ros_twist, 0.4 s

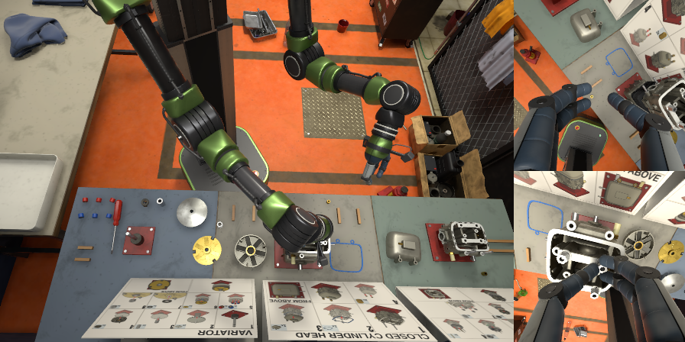R 681 -27 254, 0 0 -100, -19 -98 0, 0, tips 0 -8 145, 12 9 146, -12 7 146. L 626 230 313, 37 1 -93, 32 -94 12, 21, tips 0 20 146, 12 -18 146, -12 -18 146. Base. Camera 740 -253 1080, -34 23 -91, 48 88 4

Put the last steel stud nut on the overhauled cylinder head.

right_twist: {linear: {x: 0.005, y: -0.002, z: 0.002}, angular: {x: 0.00, y: -0.03, z: -1.51}}
right_gripper: {position: 0.000}
right_thumb: {thumb_x: 0.000, thumb_y: 0.000, thumb_z: 0.000}
right_index: {index_x: 0.000, index_y: 0.000, index_z: 0.000}
right_middle: {middle_x: 0.000, middle_y: 0.000, middle_z: 0.000}
left_twist: {linear: {x: 0.001, y: 0.001, z: 0.000}, angular: {x: 0.00, y: 0.00, z: 0.00}}
left_gripper: {position: 0.021}
left_thumb: {thumb_x: 0.000, thumb_y: 0.000, thumb_z: 0.000}
left_index: {index_x: 0.000, index_y: 0.000, index_z: 0.000}
left_middle: {middle_x: 0.000, middle_y: 0.000, middle_z: 0.000}
cmd_vel: {linear: {x: 0.000, y: 0.000}, angular: {z: 0.000}}
